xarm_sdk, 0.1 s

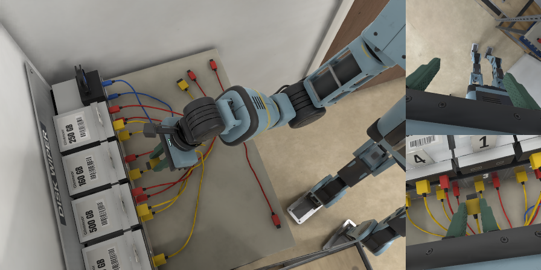R 502 -446 134, 52 -22 -82, -38 -92 1, 23. L 293 199 384, 0 0 -100, 0 -100 0, 110. Camera 599 -167 1030, -23 -27 -93, -75 66 0
right.set_servo_cartesian([502.1, -446.2, 134.3, 179.2, -34.5, -21.9])
right.set_gripper_position(174)
left.set_servo_cartesian([292.6, 199.2, 384.5, 179.8, 0.0, 0.0])
left.set_gripper_position(850)

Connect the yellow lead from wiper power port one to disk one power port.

right.set_servo_cartesian([520.6, -468.3, 124.0, 179.5, -34.5, -22.3])
right.set_gripper_position(0)
